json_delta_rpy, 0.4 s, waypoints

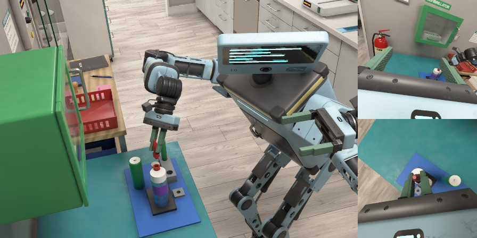R 573 -22 261, 49 29 -82, 51 -86 0, 14. L 384 387 483, 90 -42 -7, -42 -91 4, 110. Base. Camera 961 872 1039, -39 -72 -57, -85 52 -7

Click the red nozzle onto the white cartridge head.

{"right": {"position": {"x": 3.8, "y": -0.7, "z": -24.3}, "rotation": {"roll": 0.0, "pitch": 0.0, "yaw": -1.5}, "grip": 0.08}, "left": {"position": {"x": 0.2, "y": -0.3, "z": 0.1}}, "base": {"forward": -0.1, "left": 0.1, "turn_left": 0.0}}
